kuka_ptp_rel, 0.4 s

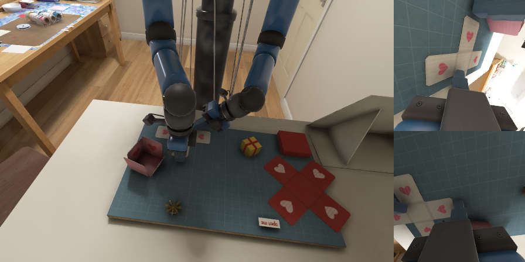R joints -21 16 79 0 -95 -69, 502 -52 37, 0 0 -100, 100 1 0, 0. L joints -15 -9 95 48 -76 7, 369 -25 40, 0 -74 -67, 1 -67 74, 0. Torso joints 747. Base. Camera 849 10 537, -68 -3 -73, -12 99 6

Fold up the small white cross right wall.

R: PTP_REL {A1 -0.32, A2 -1.02, A3 0.09, A4 0.02, A5 0.87, A6 0.32}
R: GRIP(0.1)
L: PTP_REL {A1 -0.26, A2 0.49, A3 -1.98, A4 0.27, A5 1.15, A6 -0.92}
L: GRIP(1.3)
